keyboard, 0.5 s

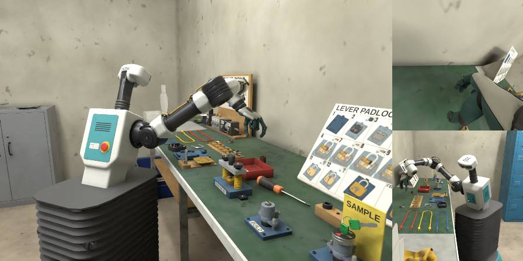R 278 274 1294, 6 100 -1, 86 -6 -51, 54, tips 15 12 125, 24 81 126, 6 81 125, -10 40 66, -21 39 60. Base. Camera 365, 0 19 98, 100 2 0

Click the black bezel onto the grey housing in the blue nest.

> s1 B 5 3 1.5
